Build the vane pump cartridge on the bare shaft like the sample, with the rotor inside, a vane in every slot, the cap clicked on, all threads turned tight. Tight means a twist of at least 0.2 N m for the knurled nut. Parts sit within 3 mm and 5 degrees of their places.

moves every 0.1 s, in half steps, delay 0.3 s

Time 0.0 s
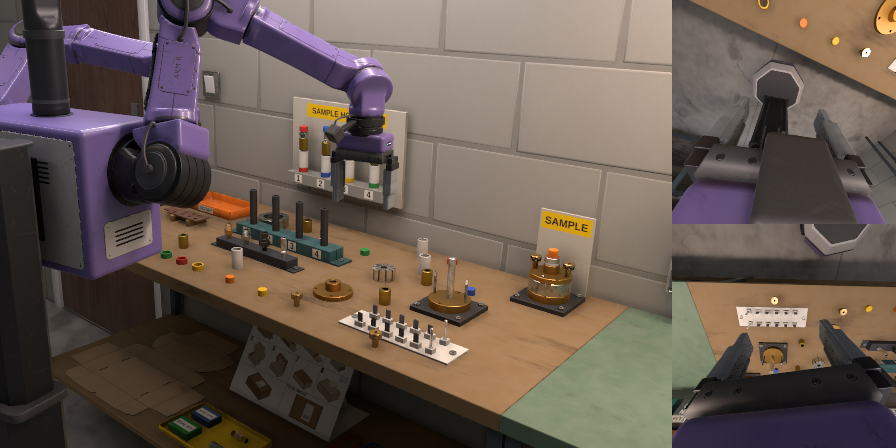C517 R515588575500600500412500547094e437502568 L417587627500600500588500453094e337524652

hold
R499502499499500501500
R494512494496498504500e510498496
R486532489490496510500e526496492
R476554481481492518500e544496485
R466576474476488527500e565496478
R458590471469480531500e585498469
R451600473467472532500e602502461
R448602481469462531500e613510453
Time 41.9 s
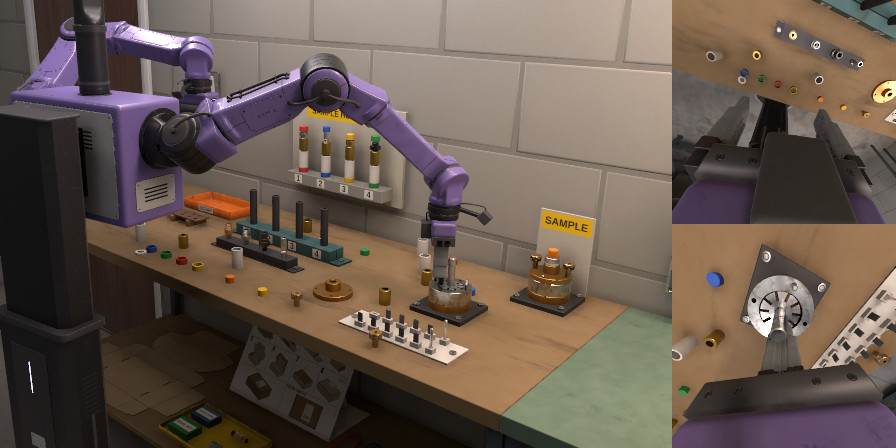C517 R560641619500600501493501400002e496536598 L416587695500600500586500448094e337524723

R499512501500500500510
R499504501500500500507
hold
R500500500
hold
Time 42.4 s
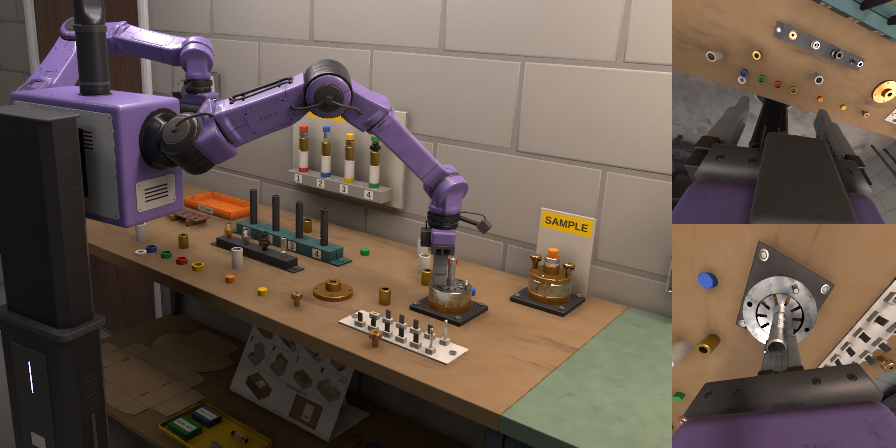C517 R560645619500600500493500400002e497538599 L416587695500600500586500448094e337524723

hold
R500496500
R500476500
R499450499
R496414499
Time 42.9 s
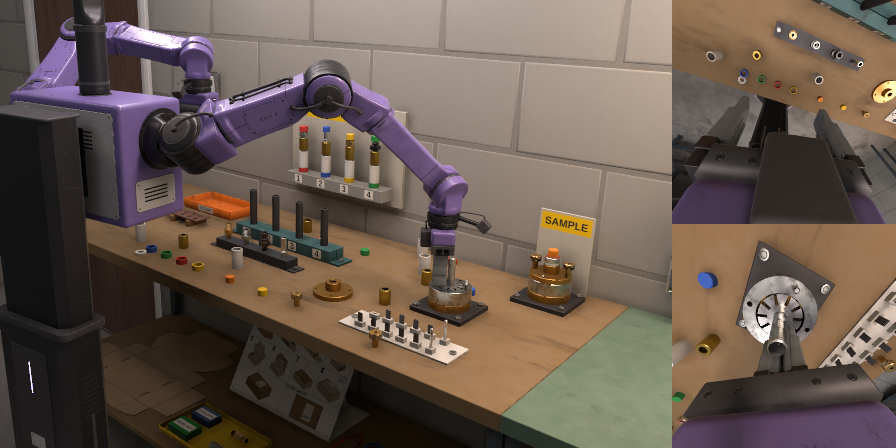C517 R560646619500600500493500400008e497539599 L416587695500600500586500448094e337524723

R487394493500504500500
R459412476499518499500
R424450454499534501506
R397492436499544501500e442422498
R386520427499550501500e446432511
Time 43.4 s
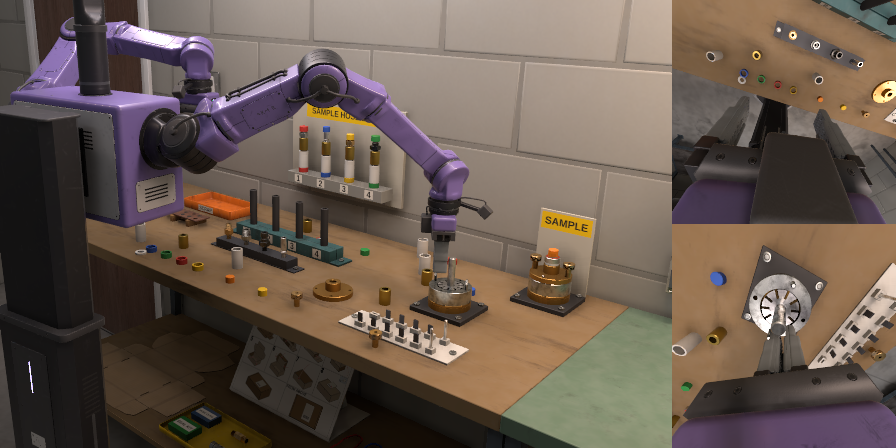C517 R560637619500600500493500400008e494532597 L416587695500600500586500448094e337524723

R383538424500552500500e453446524
R385548426500552500500e464460524
R387556429500550500500
R392562430499548501500
R401570437499542501500
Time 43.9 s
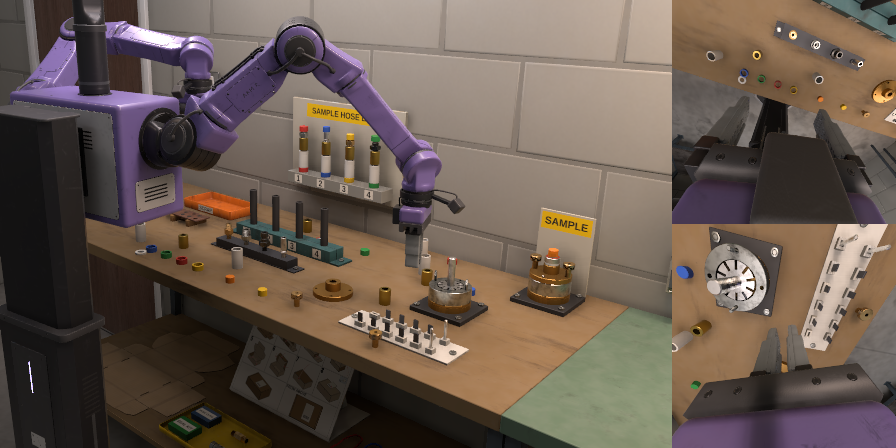C517 R542632609501600500466500406014e483517597 L416587695500600500586500448094e337524723

R417576447499534501500
R444576466
R469568480500510500500
R487548493500504500500
hold
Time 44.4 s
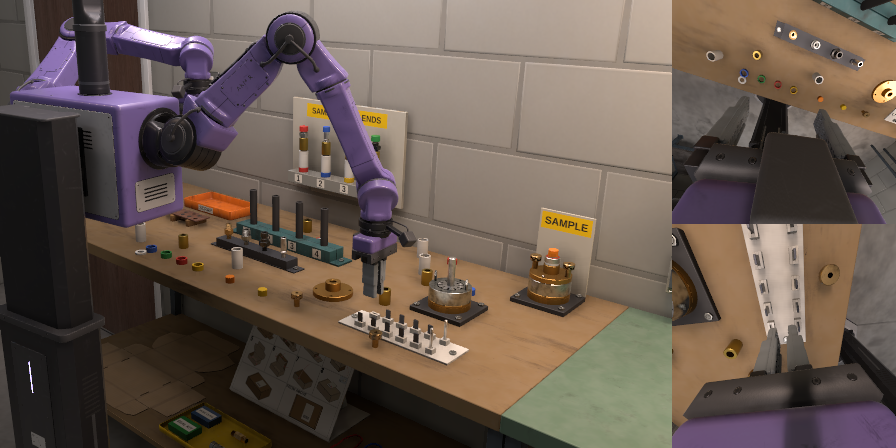C517 R523643597501600500441500419014e481515597 L416587695500600500586500448094e337524724

hold
hold
hold
hold
R500500500500500500486
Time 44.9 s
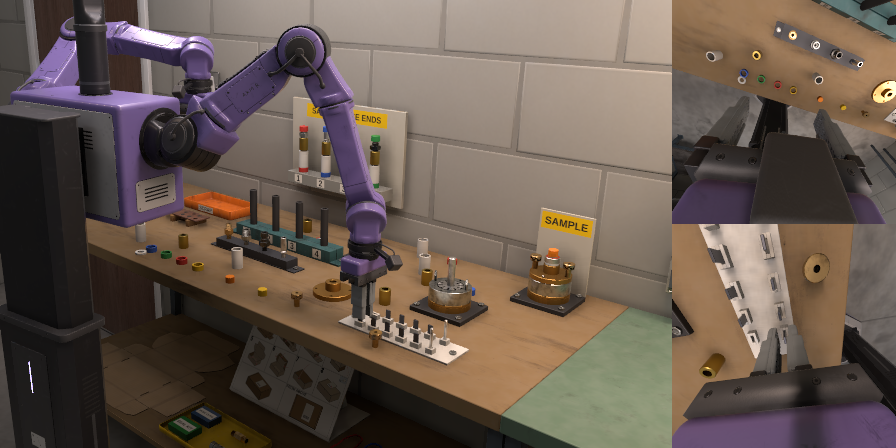C517 R518653593500600500435500424014e486521595 L416587695500600500586500448094e337524724

hold
hold
hold
R500496500
R500476500
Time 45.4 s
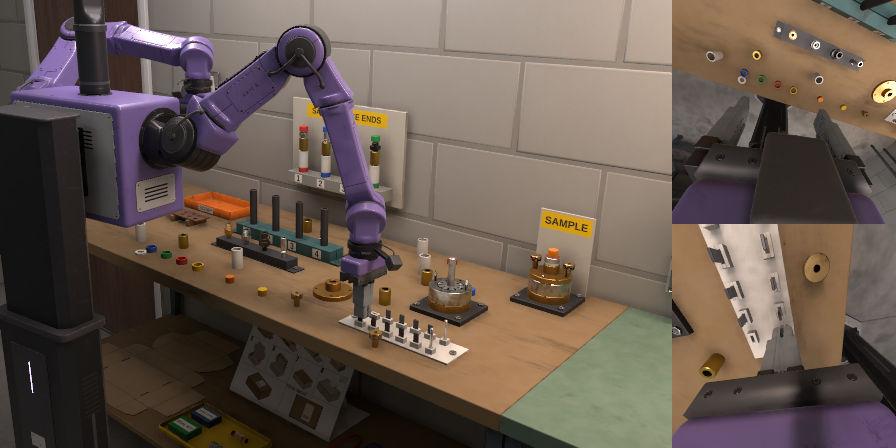C517 R518653593500600500435500424002e486521595 L416587695500600500586500448094e337524723

R504454501500504500500
R518436510500526500500
R538430521500552500500
R558436530500574500500e483482559
R568448537501588501500
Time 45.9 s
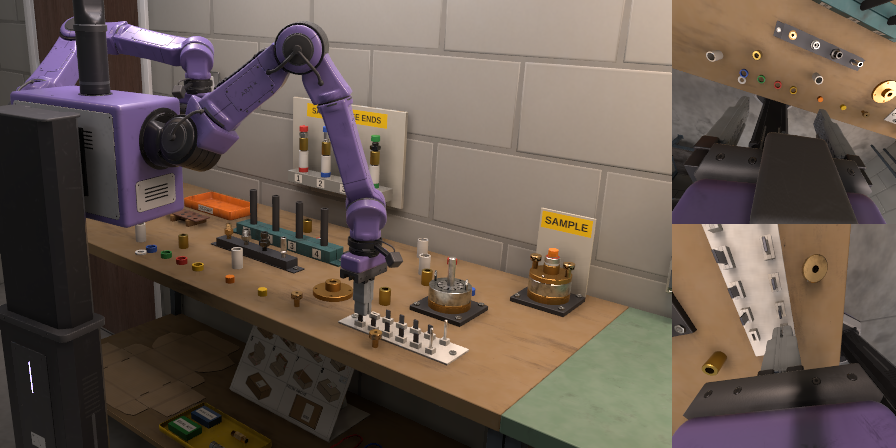C517 R518651593500600500435500424002e484519595 L416587695500600500586500448094e337524723

R573460540501594501500
R575466542500596500500
R573470540500596500500
R575472539500598500500
R573474540501598499500
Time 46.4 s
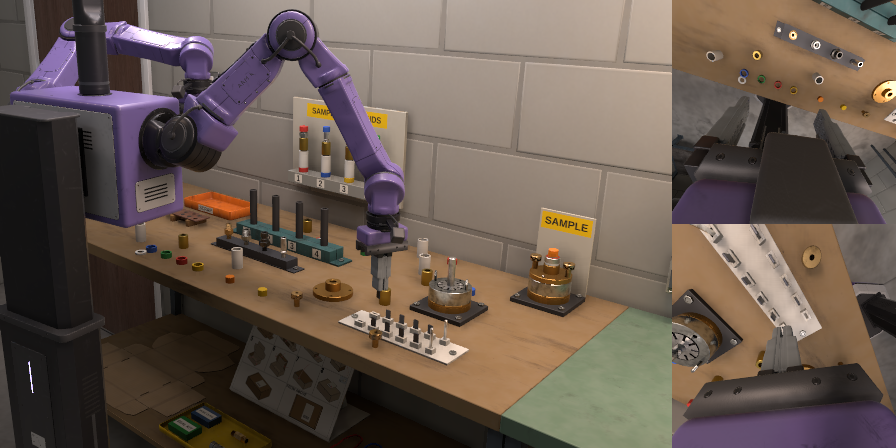C517 R528639598500600500408500461002e481515605 L416587695500600500586500448094e337524723

R575474539501598499500
R575476539501598499500e517540557
R575476539500598500500
R573476540500598500500
R570478540500592500500
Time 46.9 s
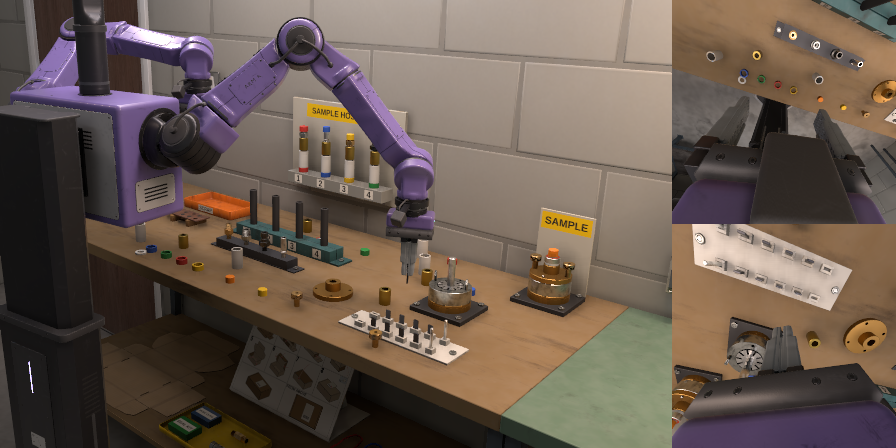C517 R542633606500600500403500526002e483520617 L416587695500600500586500448094e337524723

R561496533501574499500
R547518524501550499500
R528544514
R514558506
R506558503499504499500
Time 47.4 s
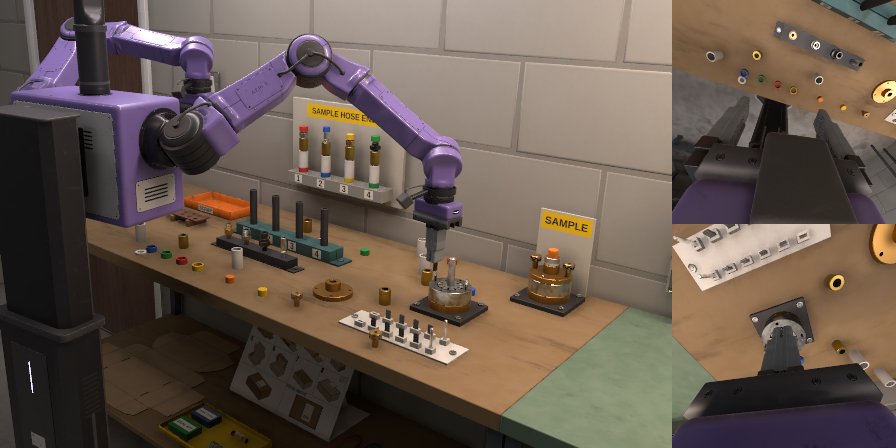C517 R556629613500600500434500575002e487529626 L416587695500600500586500448094e337524723

R500548500
R500530500
hold
hold
hold
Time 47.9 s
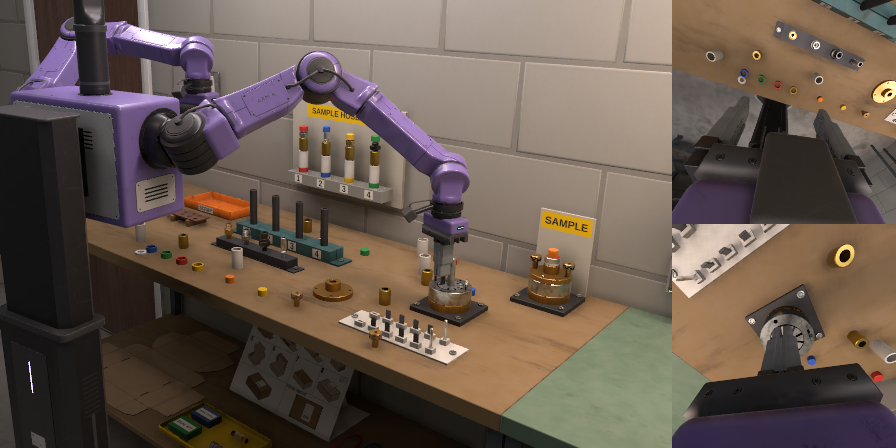C517 R560639615500600500447500585002e492537627 L416587695500600500586500448094e337524723

hold
R500508500
R500518500
R500526500
R499528499
R499522499
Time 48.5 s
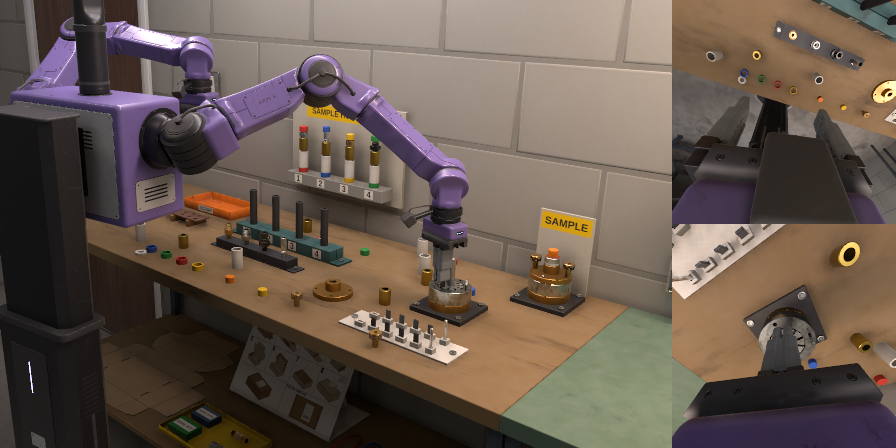C517 R560641615500600500447500585002e492538627 L416587695500600500586500448094e337524723

R500512500500500500510
R500504500500500500507
hold
hold
R500496500
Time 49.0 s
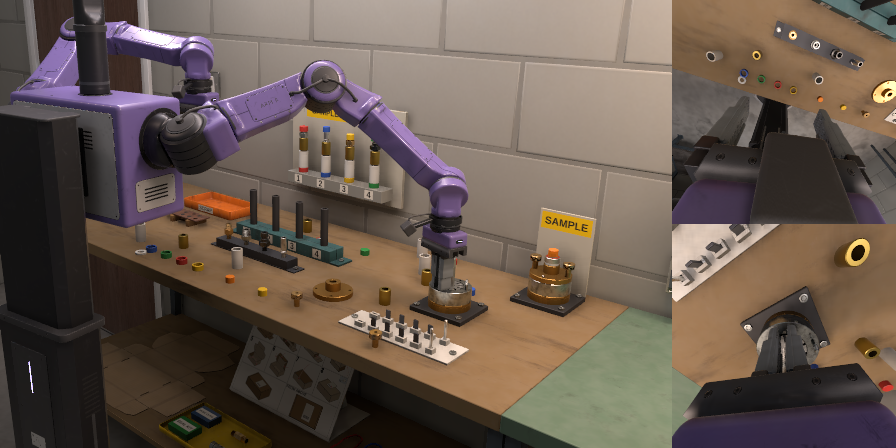C517 R560646615500600500447500585012e494541626 L416587695500600500586500448094e337524723

R500476500e491486506
R499452501e486472506
R494428497500490500500e477456503
R486422494500478500500e473446496
R476444484500452500500e476448487
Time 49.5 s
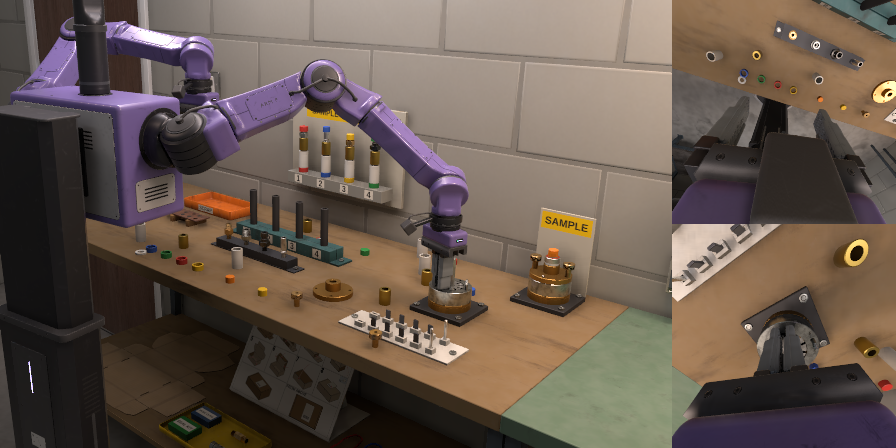C517 R560645615500600500447500585008e493540626 L416587695500600500586500448094e337524723

R463476477500430500506e482454479
R456504470501414501500e487462470
R452516469500406500500
R451520467500402500500
R449522469500402500500
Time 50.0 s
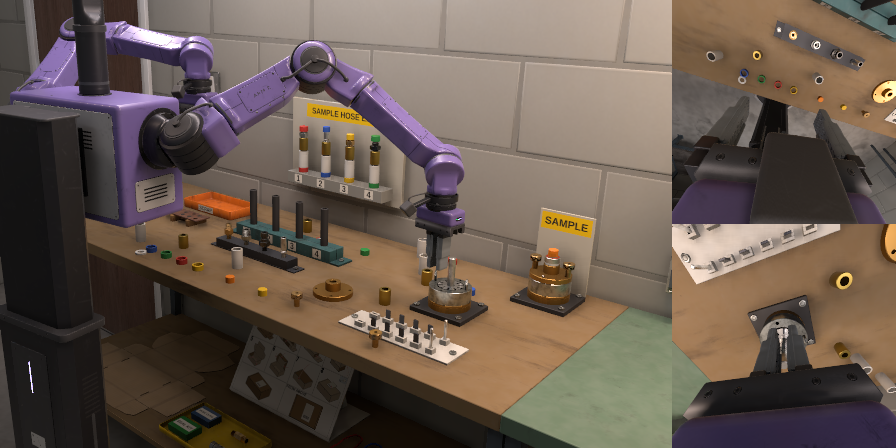C517 R556633613501600500427501568014e489531625 L416587695500600500586500448094e337524723

R449522469499400501500
R449524469499400501500
R451524470499400501500
R451526470500402500500e496482450
R451528470500402500500
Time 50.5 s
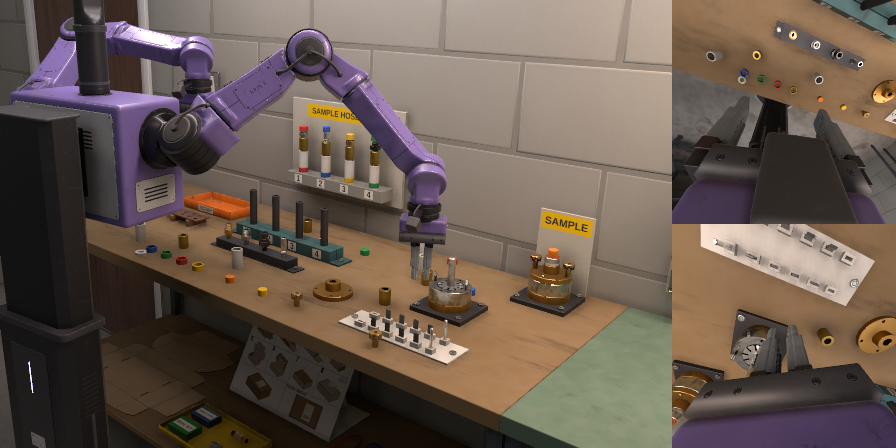C517 R547637606500600500400500509014e487525617 L416587695500600500586500448094e337524723

R449532469500404500500
R451540470500410500500
R455548471500422500500
R468556479500446500500
R482556487
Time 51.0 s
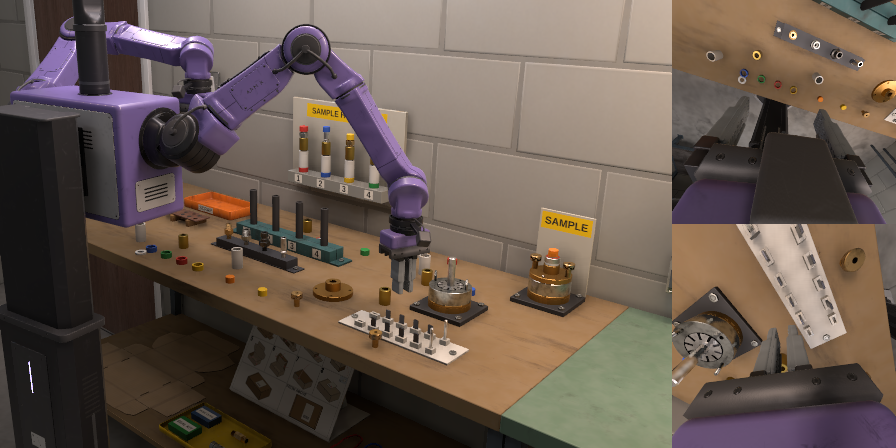C517 R538642601500600500413500451014e487521607 L416587695500600500586500448094e337524724

R493542496
hold
hold
hold
hold
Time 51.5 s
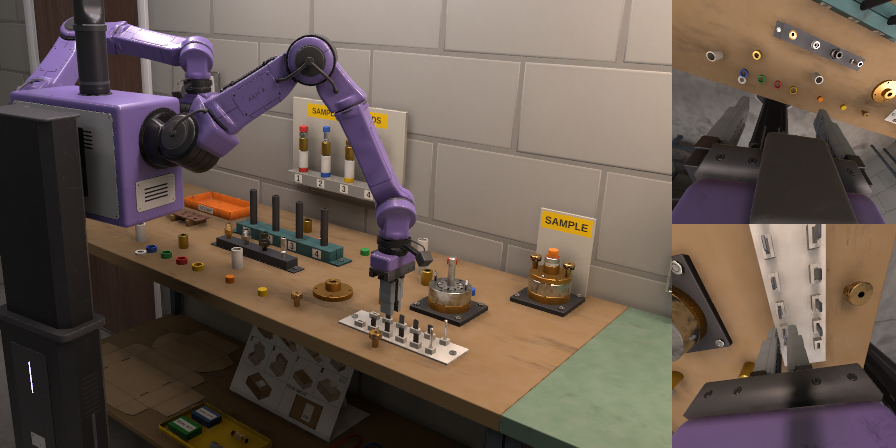C517 R532653597500600500436500423014e490525599 L416587695500600500586500448094e337524724

hold
R500500500500500500486
hold
hold
hold
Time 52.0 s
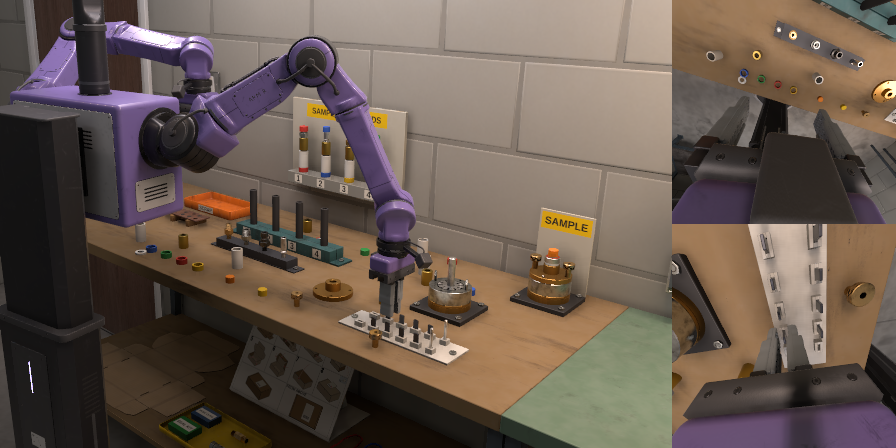C517 R532653597500600500436500423014e490526599 L416587695500600500586500448094e337524724

R500496500
R501476501500502500500
R504452504500506500500
R518434510500524500500
R535428519500542500500
R551436526500560500500
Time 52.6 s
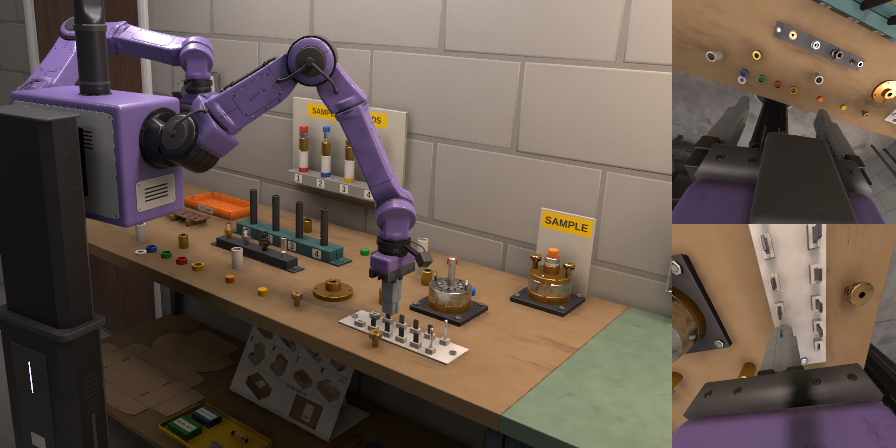C517 R532652597500600500435500424002e490525599 L416587695500600500586500448094e337524724

R558448530500568500500e494498554
R561458530500572500500
R561464530500572500500
R561466530500572500500
R561468530500572500500
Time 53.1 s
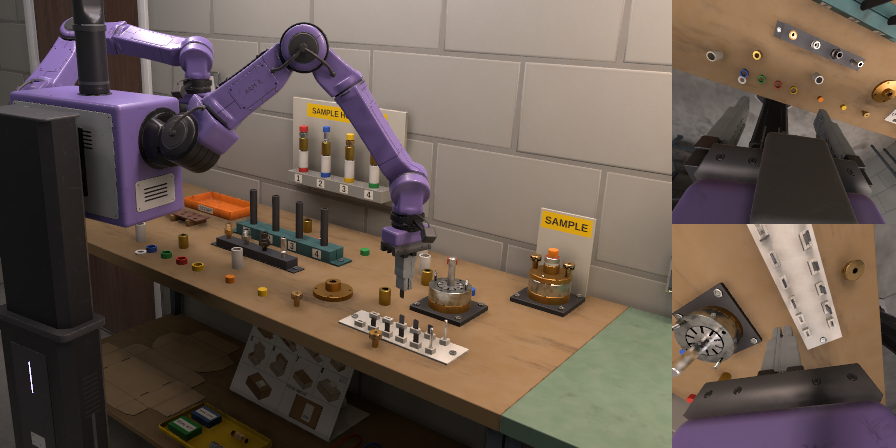C517 R539640600500600500417500444002e486520605 L416587695500600500586500448094e337524724

R561468533501572499500
R562470532501572499500
R561472530500572500500
R559474529500570500500
R551490526500558500500
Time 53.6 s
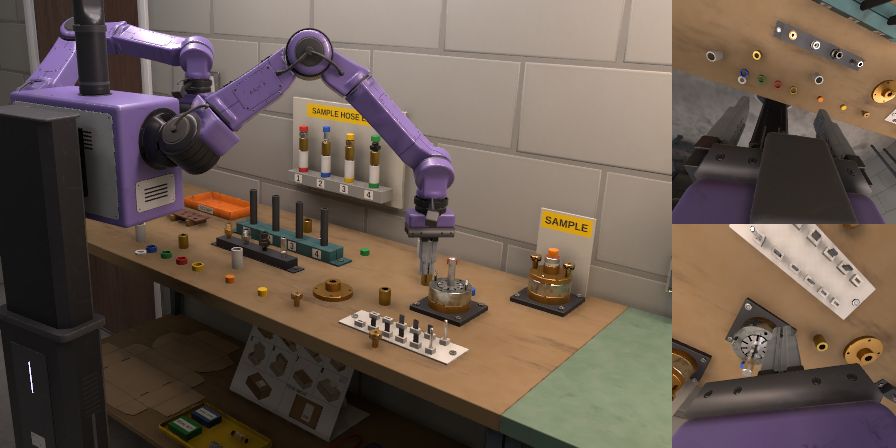C517 R551634606500600500400500490002e488524614 L416587695500600500586500448094e337524723

R541510521501542499500
R527538513501524499500e523546514
R514558506e523546511
R506560503e518540507
R500550500500502500500
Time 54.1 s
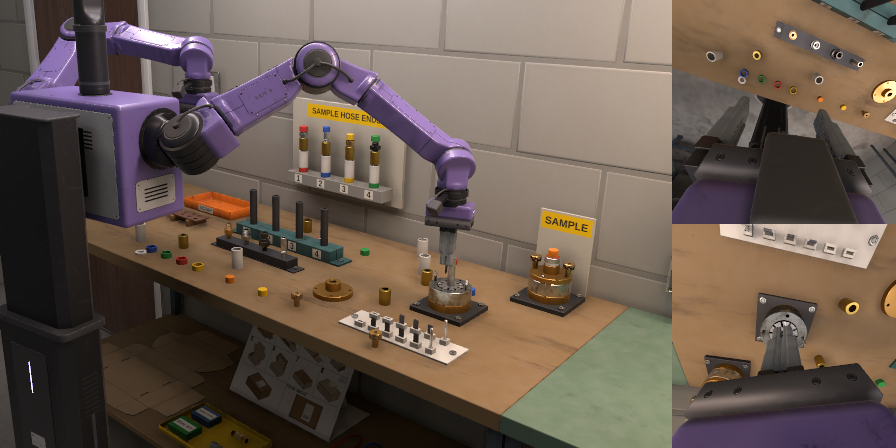C517 R562630612500600500406500533002e491531619 L416587695500600500586500448094e337524723

R500530500
hold
hold
hold
hold
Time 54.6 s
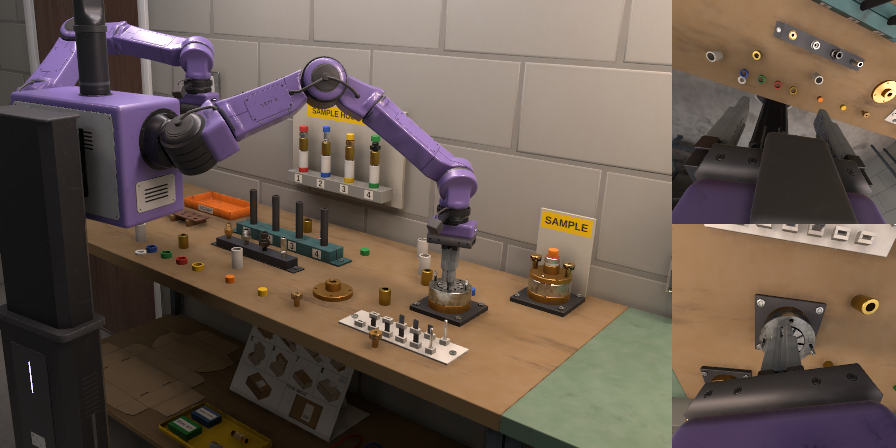C517 R564640612500600500407500538002e494538620 L416587695500600500586500448094e337524723

R500510500
R500520500
R500528500
R500528500
R500520500
R500510500500500500510
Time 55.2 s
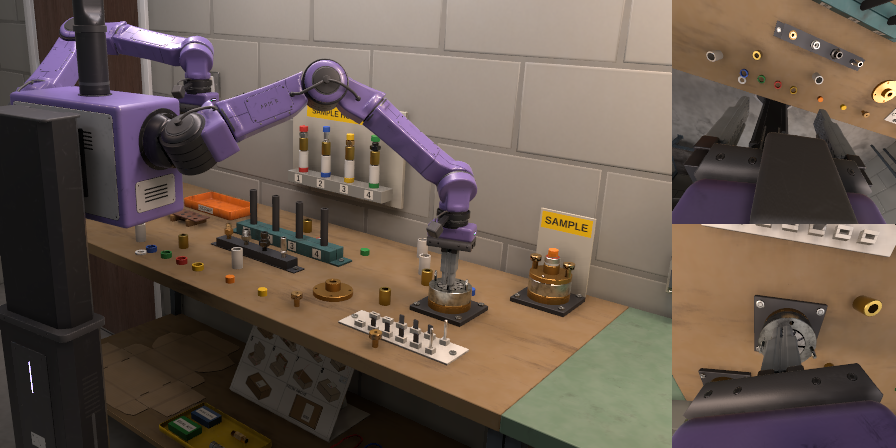C517 R564642612500600500407500538002e495539620 L416587695500600500586500448094e337524723

R499504501500500500507
hold
hold
R500496500
R500474500
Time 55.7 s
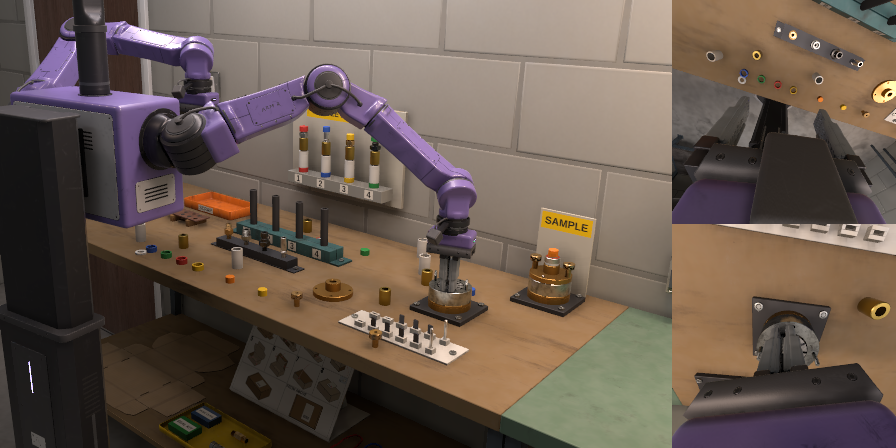C517 R564645612500600500407500538008e496542620 L416587695500600500586500448094e337524723

R499448499500498500500
R489430494500490500500
R476430484500480500500
R456456473500462500500
R439484461500444500506
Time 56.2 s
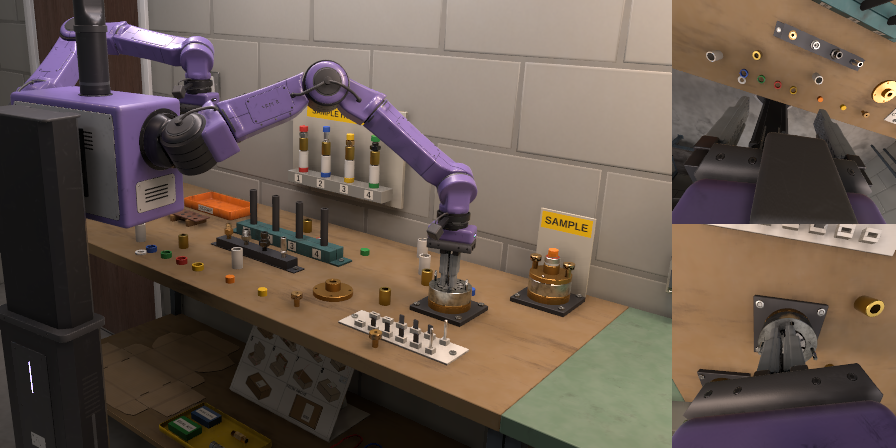C517 R564641613500600500407500537008e495540620 L416587695500600500586500448094e337524723

R428508453500432500500e476448470
R423518450500426500500
R420520450499426501500
R418520451499424501500
R418522451499424501500
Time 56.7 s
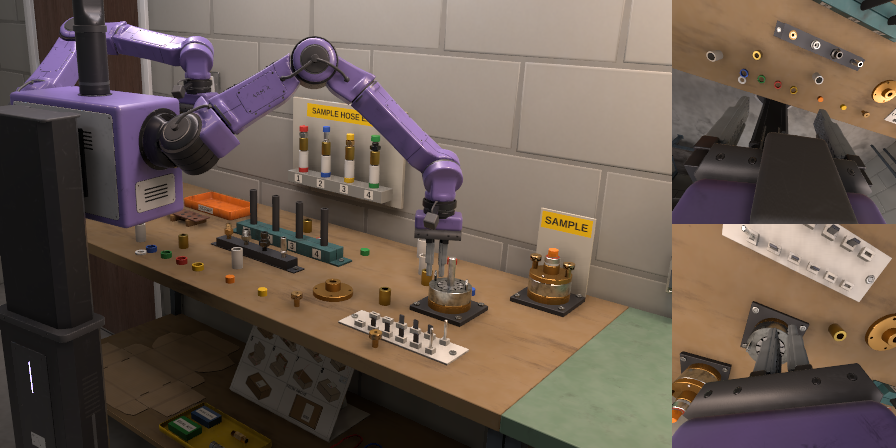C517 R554635606500600500400500507014e490528616 L416587695500600500586500448094e337524723

R420524450500424500500
R420528450500424500500
R420532450500426500500
R421542451500432500500
R427552457500440500500
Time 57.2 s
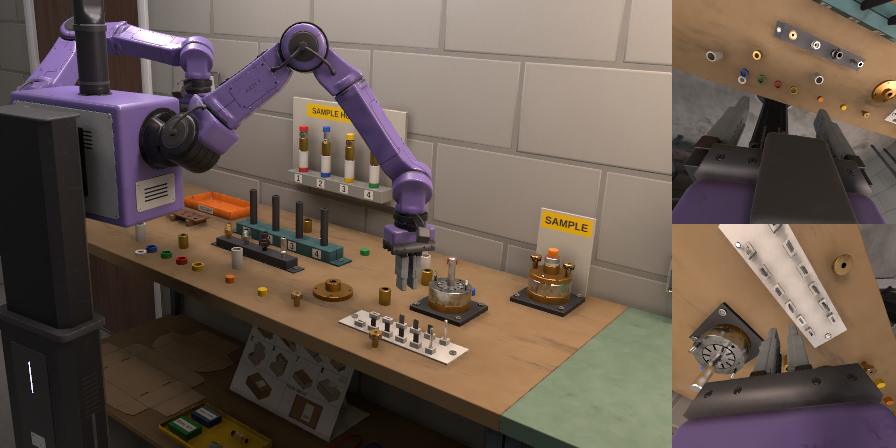C517 R538640596500600500410500457014e486520607 L416587695500600500586500448094e337524724

R448560470500460500500
R472562483499478501500
R489546491
R497526497
hold
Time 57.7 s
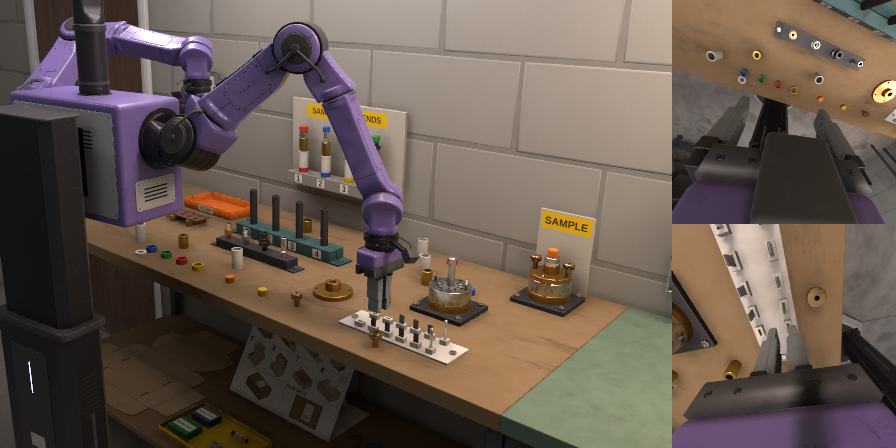C517 R525649588501600500434501425014e485519595 L416587695500600500586500448094e337524724

hold
hold
hold
R500500500500500500486
hold
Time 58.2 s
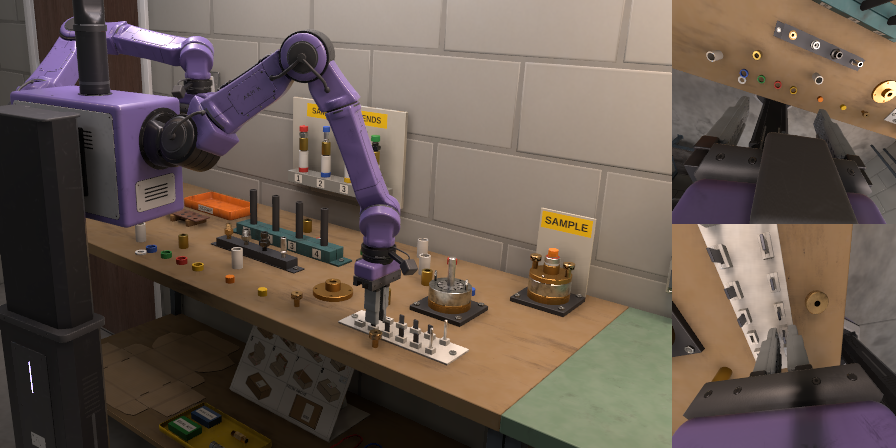C517 R524653587500600500435500424014e488523593 L416587695500600500586500448094e337524724

hold
hold
R500496500
R501478501
R506454506500502500500e476470513
R524428516500510500500e469460525
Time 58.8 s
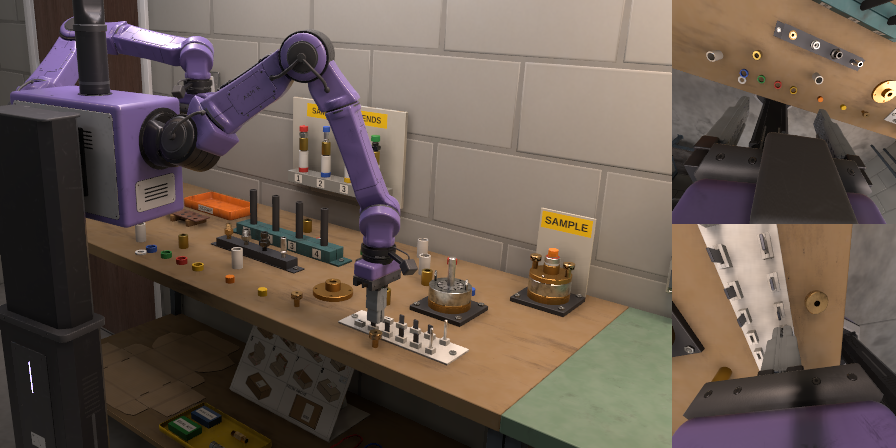C517 R524653587500600500435500424002e488523593 L416587695500600500586500448094e337524723

R548412529500520500500e469462539
R572410542500530500500e478474549
R590416552500538500500e491490554
R601426557500542500500e507506555
R608436562500546500500e517520554
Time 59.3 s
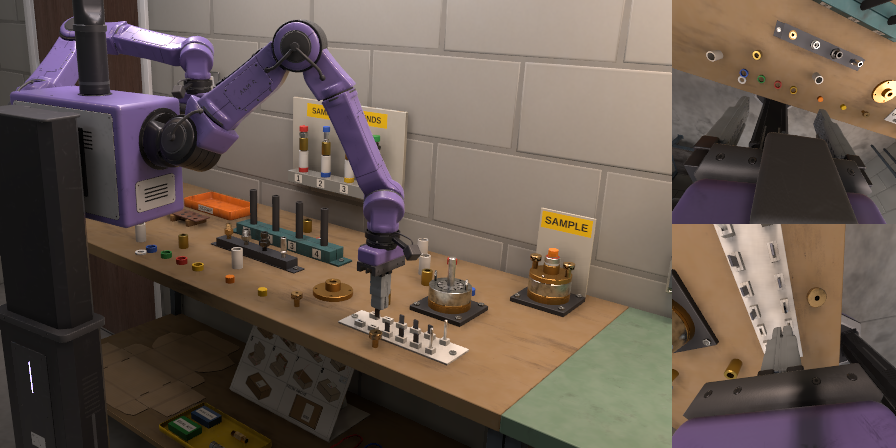C517 R527644589500600500432500427002e484518596 L416587695500600500586500448094e337524723

R611444564501548499500e525532551
R614452567501548499500e534546548
R615464569501550499500
R614480567501548499500
R592516553501538499500
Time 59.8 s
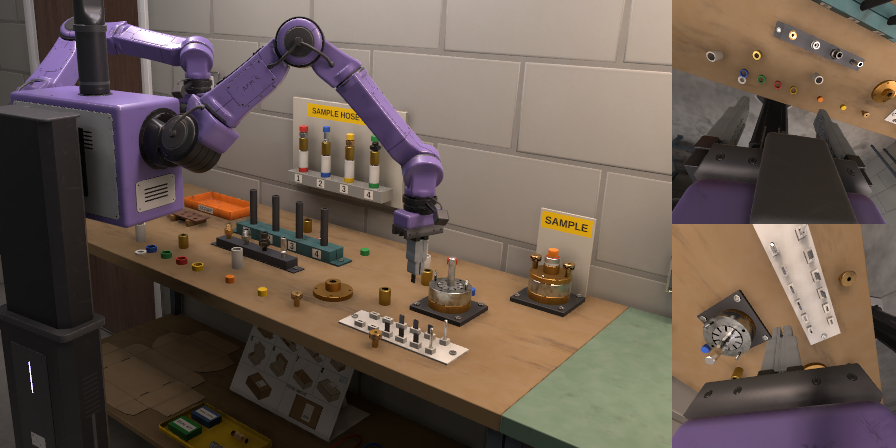C517 R546630600500600499414499448002e484519607 L416587695500600500586500448094e337524723

R562550534
R532572516
R514574506
R503564500
R499548499
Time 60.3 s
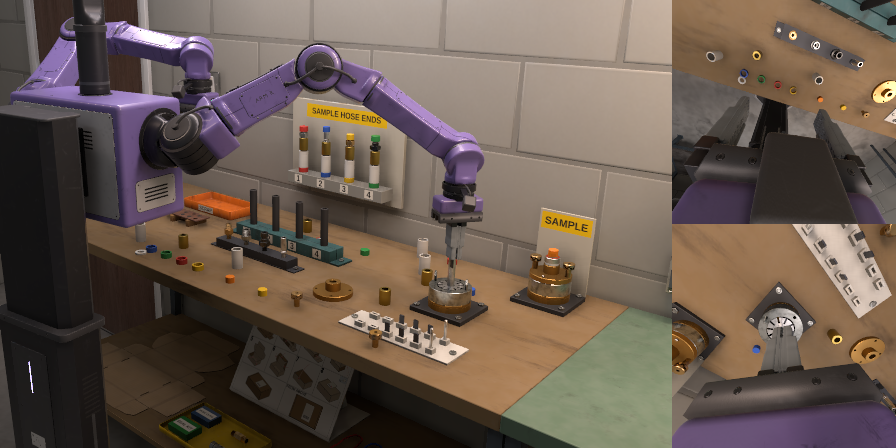C517 R566628612500600500403500475002e493532614 L416587695500600500586500448094e337524723

R500530500
hold
hold
hold
hold
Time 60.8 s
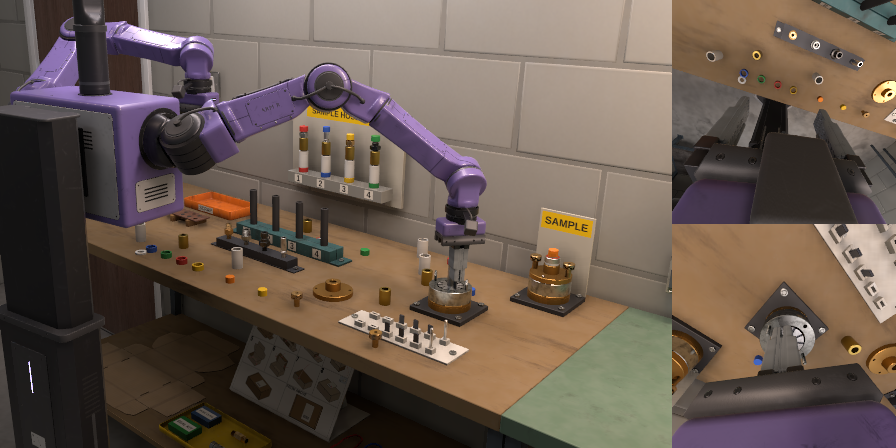C517 R568639612500600500403500476002e497540614 L416587695500600500586500448094e337524723

R499510499
R499520499
R500528500
R500528500
R500520500
R499510501500500500510
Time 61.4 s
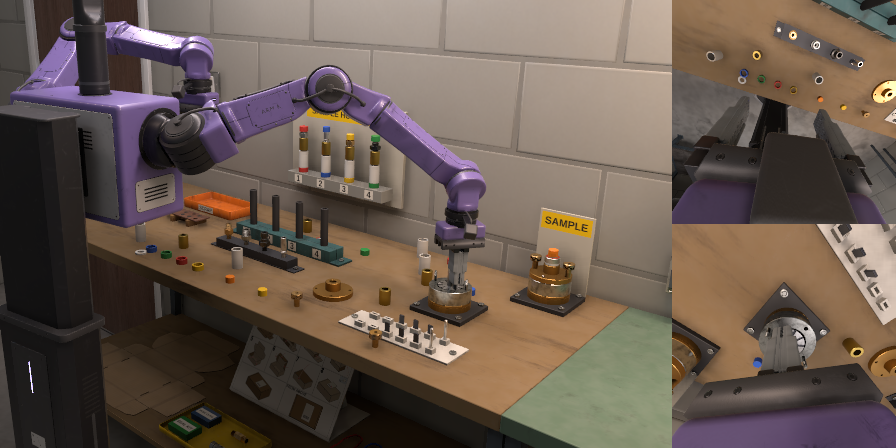C517 R568642612500600500403500476002e497541614 L416587695500600500586500448094e337524723

R499504499500500500507
R499496499
R500476500
R500448500
R497414500e476446504
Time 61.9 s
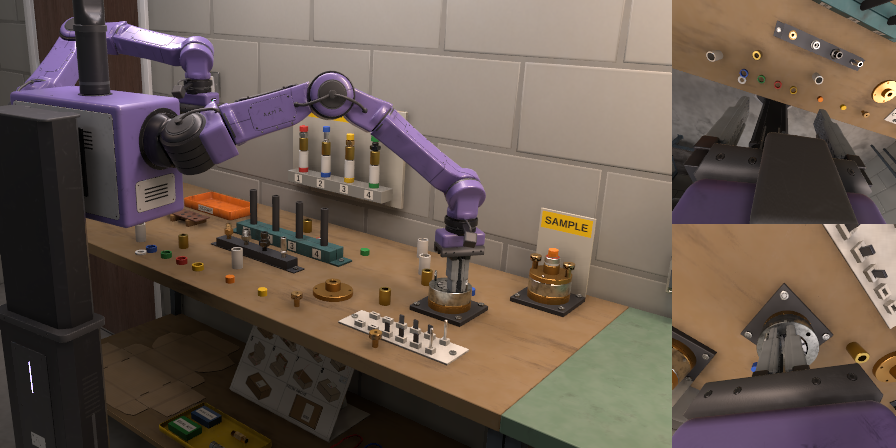C517 R568645612500600500403500476008e498544614 L416587695500600500586500448094e337524723

R487392493500494500500e467430501
R459408476500476500500
R428446453499456501506
R406496436499442501500
R397536430499436501500
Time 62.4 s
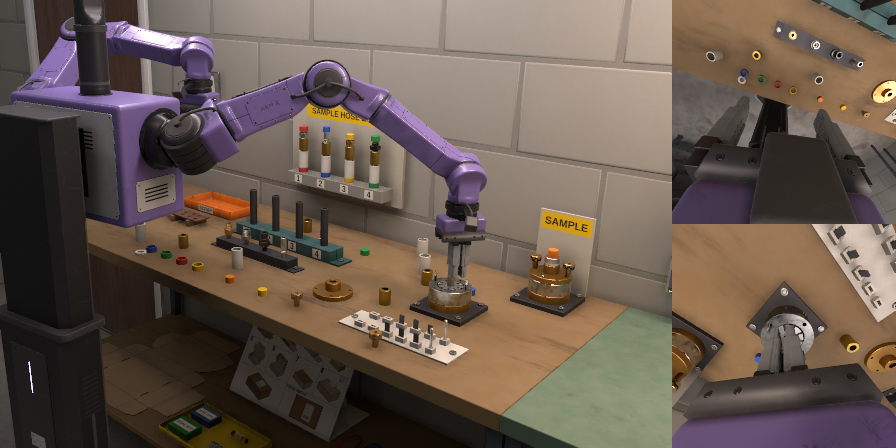C517 R568635612500600500403501475008e495537614 L416587695500600500586500448094e337524723

R397564430500436500500
R400582436500440500500
R411590444500448500500
R425594456499458501500
R451586470499474501500
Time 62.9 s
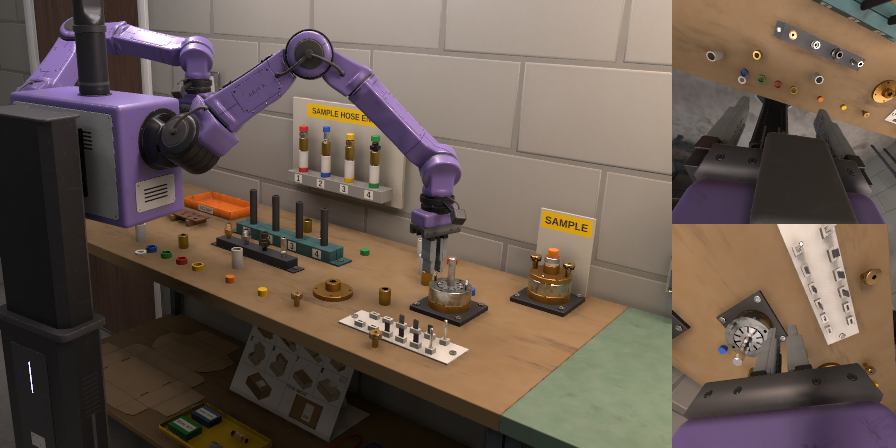C517 R552633601501600500417501444014e488523607 L416587695500600500586500448094e337524723

R473574484
R490550493
R497526497500498500500
hold
hold
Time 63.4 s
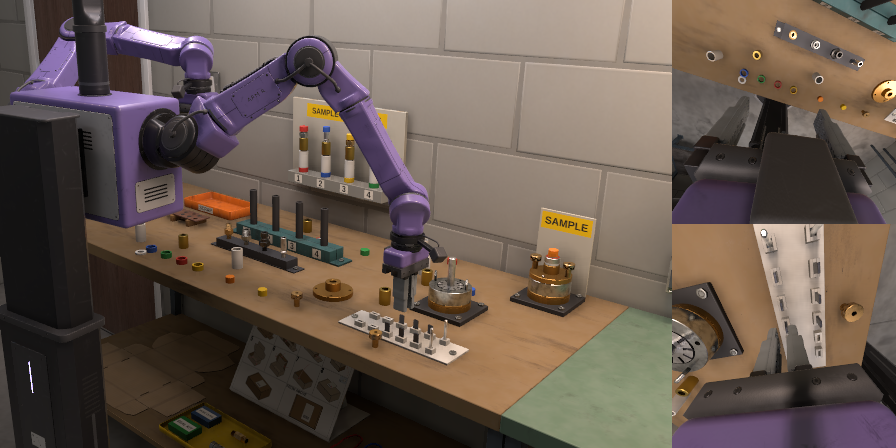C517 R538650593500600500435500424014e490526598 L416587695500600500586500448094e337524723

hold
hold
R500500500500500500486
hold
hold
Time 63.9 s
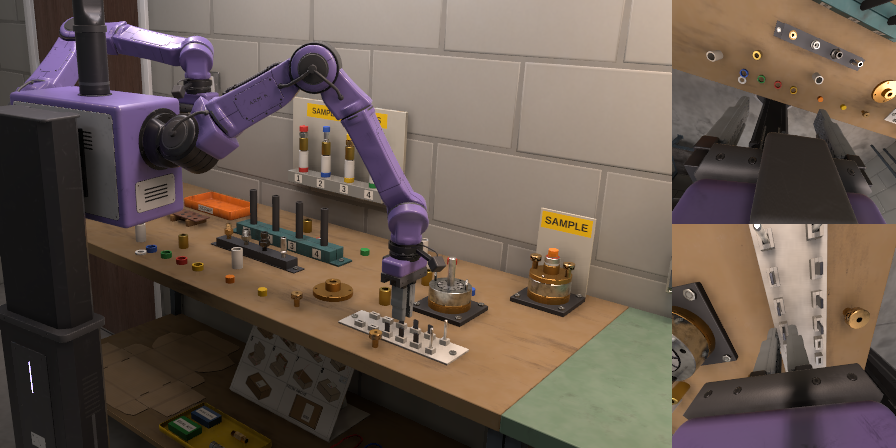C517 R538653592500600500436500423014e492528597 L416587695500600500586500448094e337524723

hold
R500496500
R500478500
R503454503e482470513
R521426516
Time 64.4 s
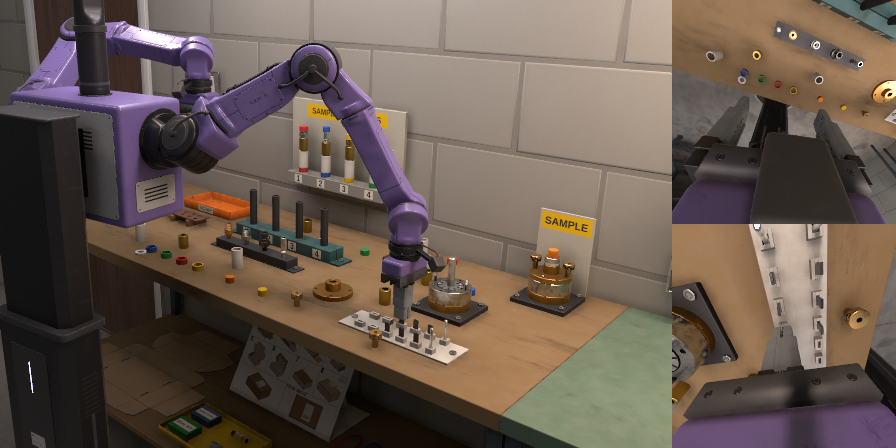C517 R538653592500600500436500423002e492528597 L416587695500600500586500448094e337524723

R541406530
R561398544
R575400553
R586406559
R593412563
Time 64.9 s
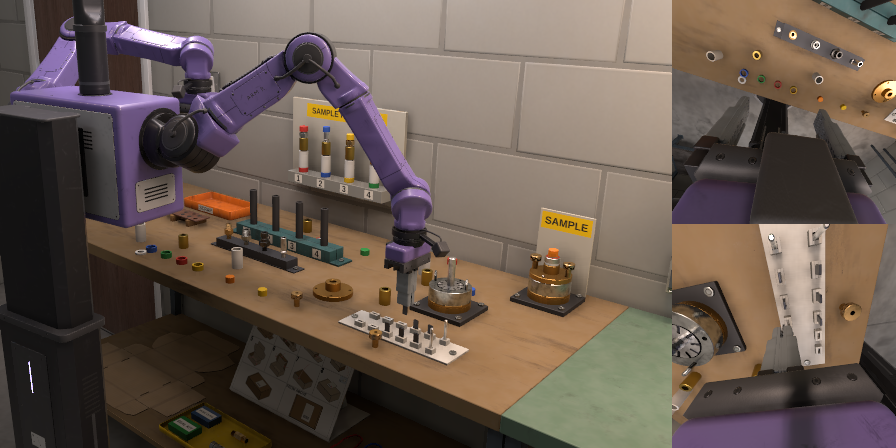C517 R540644594500600500436500423002e488523600 L416587695500600500586500448094e337524723

R597422567
R599436569
R590476563
R576520554
R551562537e541578524
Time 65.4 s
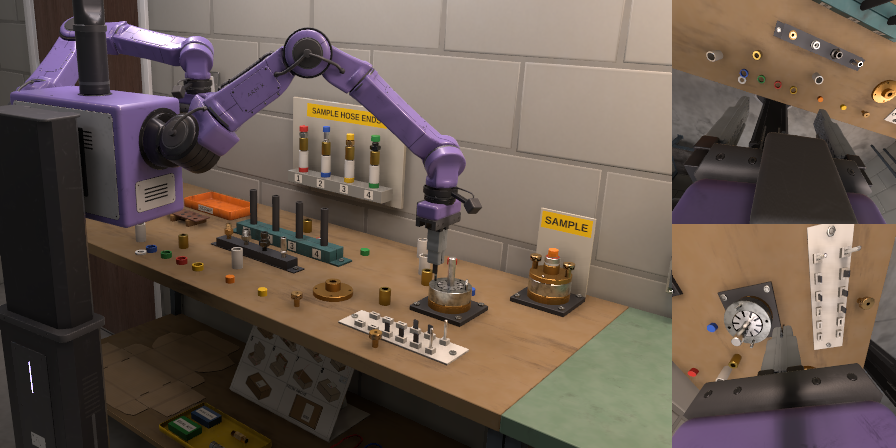C517 R557626605500600500436500423002e488523605 L416587695500600500586500448094e337524723

R528584520e532568519
R508584509e523552514
R499570501
R496554501
R497542500
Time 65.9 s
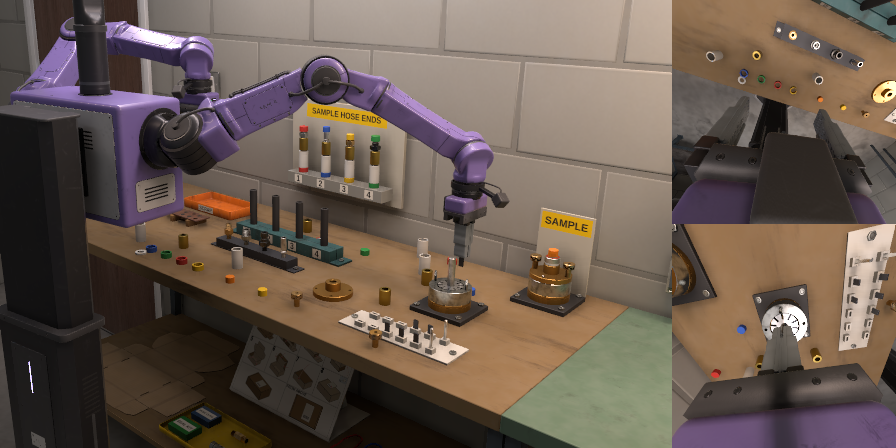C517 R571629615499600500436499423002e496536610 L416587695500600500586500448094e337524723

hold
R499516499
hold
hold
hold
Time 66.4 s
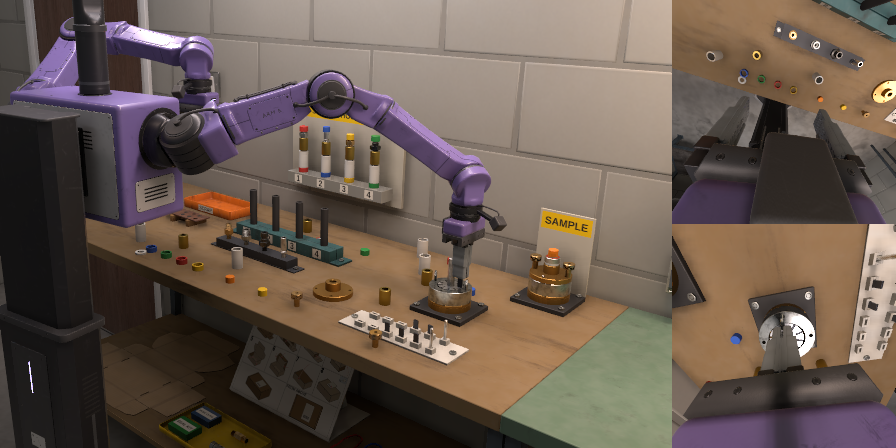C517 R571639616500600500436500423002e498543611 L416587695500600500586500448094e337524723

R500508500
R500518500
R500528500
R500530500
hold
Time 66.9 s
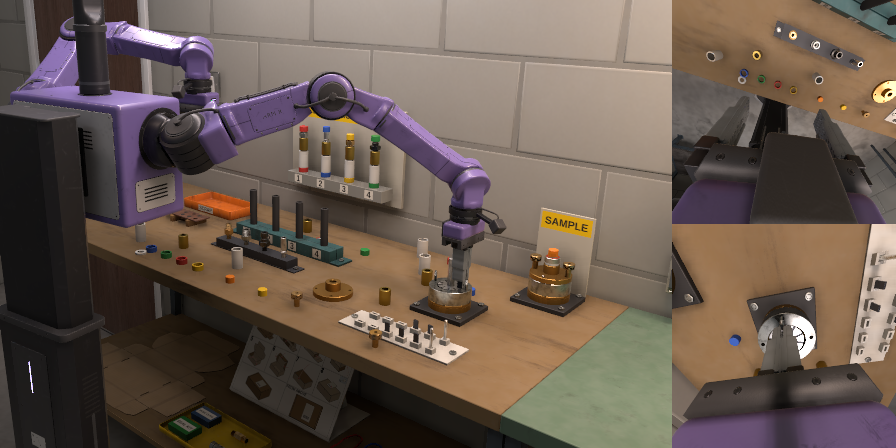C517 R571641615500600500436500423002e498543611 L416587695500600500586500448094e337524723

R500512500500500500510
R500504500500500500507
hold
hold
R500496500
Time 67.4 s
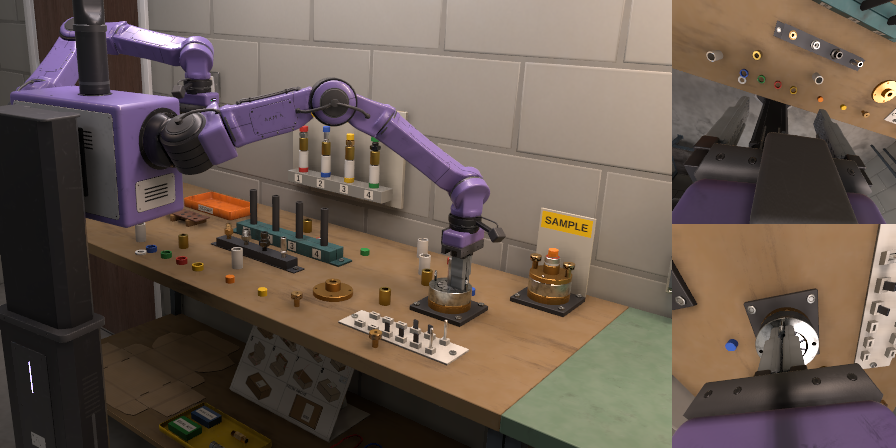C517 R571645615500600500436500423012e499546611 L416587695500600500586500448094e337524723

R500474500
R500448500
R500410500
R497386497
R490386490
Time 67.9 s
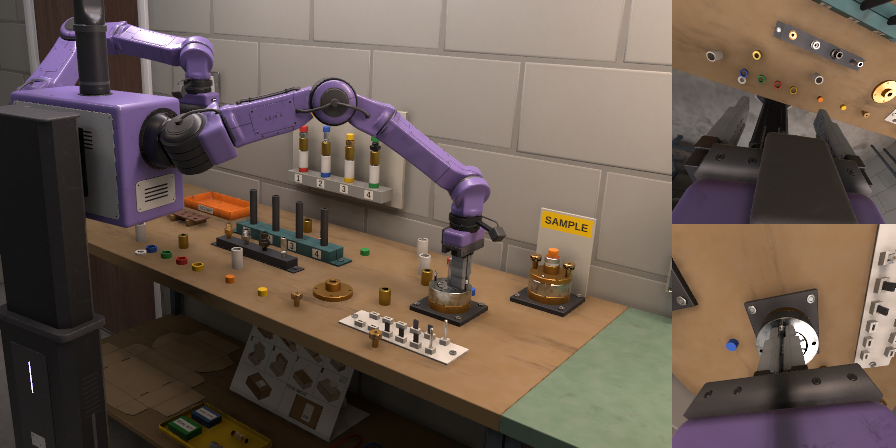C517 R571644615500600500436500423008e499546611 L416587695500600500586500448094e337524723

R476408479500500500506
R449458457e465432484
R425504436
R407536420
R399548414
